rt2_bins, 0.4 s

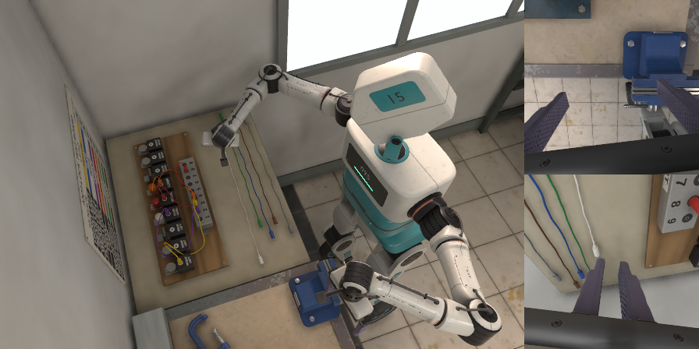R 450 -495 133, -5 -54 -84, 90 -39 20, 21. L 399 300 281, 0 0 -100, 0 -100 0, 128. Base. Camera 742 540 1576, -22 -48 -85, -89 45 -2

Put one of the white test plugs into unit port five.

0 102 108 88 102 173 162 214 128 128 128 128 128 128 0 128 128 128
